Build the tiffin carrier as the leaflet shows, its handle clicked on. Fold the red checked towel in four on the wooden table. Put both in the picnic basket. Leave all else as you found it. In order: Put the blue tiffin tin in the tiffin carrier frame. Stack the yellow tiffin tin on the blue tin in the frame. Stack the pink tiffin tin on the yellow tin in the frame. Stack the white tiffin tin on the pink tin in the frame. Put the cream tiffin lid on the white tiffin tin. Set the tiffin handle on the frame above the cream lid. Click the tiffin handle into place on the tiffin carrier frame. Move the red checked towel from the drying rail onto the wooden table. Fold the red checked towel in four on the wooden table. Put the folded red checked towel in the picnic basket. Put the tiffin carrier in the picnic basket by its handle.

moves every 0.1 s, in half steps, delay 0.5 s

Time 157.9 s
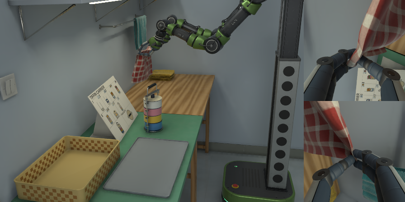C520 R493598841417550522451414513000t500493645i512505647m488504647e612582820 L476599777416550522548587487000t500512644i512498646m488499647e588581731

hold
hold
hold
hold
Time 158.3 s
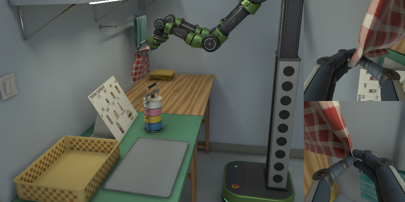C520 R492598842416550522452413513000t500493645i512505647m488504647e612581820 L475598777416550522548587487000t500512644i512498646m488499647e588580732

hold
hold
hold
hold
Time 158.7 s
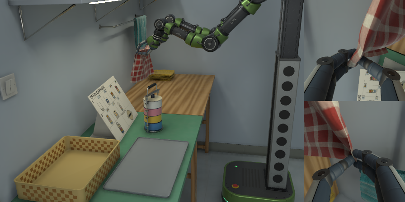C520 R491598842416550522452413513000t500493645i512505647m488504647e611581820 L474598778416550522548587487000t500512644i512498646m488499647e588580732

hold
hold
hold
hold
